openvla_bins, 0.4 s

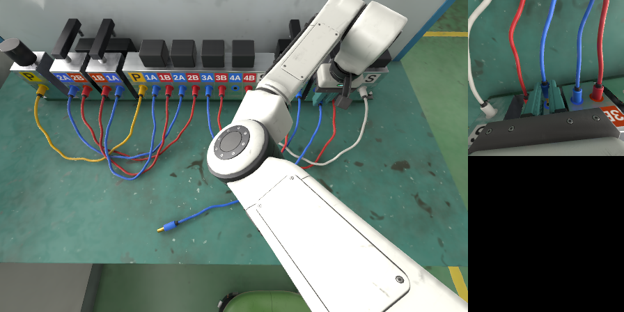R 253 -164 571, 0 26 97, -100 -1 0, 15. Base. Head 0 67. Camera 542, 0 -39 -92

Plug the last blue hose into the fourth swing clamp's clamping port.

129 119 131 128 128 128 1 128 128 128 128 128
